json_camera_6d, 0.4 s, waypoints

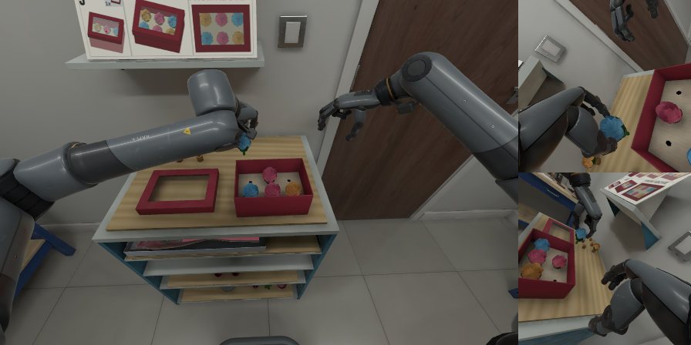R 225 -124 578, -15 64 75, -85 -47 23, 66, tips 17 5 123, 27 88 125, 6 88 125, -13 40 66. L -48 -103 565, -16 50 85, -50 70 -51, 24, tips 16 -18 124, 26 -72 125, 6 -45 64, -14 -42 57. Base. Head -2 45. Camera 522, 0 -71 -71
{"right": {"position": [0.225, -0.124, 0.578], "rotation": [-0.505, 0.604, -0.616, -0.850, -0.474, 0.232], "gripper": 0.066, "thumb": [0.017, 0.005, 0.123], "index": [0.027, 0.088, 0.125], "middle": [0.006, 0.088, 0.125], "ring": [-0.013, 0.040, 0.066]}, "left": {"position": [-0.048, -0.103, 0.565], "rotation": [0.849, 0.508, -0.141, -0.503, 0.699, -0.509], "gripper": 0.024, "thumb": [0.016, -0.018, 0.124], "index": [0.026, -0.072, 0.125], "middle": [0.006, -0.045, 0.064], "ring": [-0.014, -0.042, 0.057]}, "base": [0.000, 0.000, 0.000], "head": [-0.034, 0.785]}

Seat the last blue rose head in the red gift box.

{"right": {"position": [0.225, -0.124, 0.578], "rotation": [-0.505, 0.604, -0.616, -0.849, -0.474, 0.232], "gripper": 0.065, "thumb": [0.017, 0.006, 0.123], "index": [0.027, 0.087, 0.124], "middle": [0.006, 0.087, 0.125], "ring": [-0.013, 0.040, 0.066]}, "left": {"position": [0.083, -0.072, 0.547], "rotation": [0.851, 0.503, -0.149, -0.502, 0.697, -0.512], "gripper": 0.009, "thumb": [0.018, -0.030, 0.122], "index": [0.025, -0.061, 0.123], "middle": [0.006, -0.045, 0.064], "ring": [-0.013, -0.042, 0.057]}, "base": [0.000, 0.000, 0.000], "head": [-0.033, 0.785]}
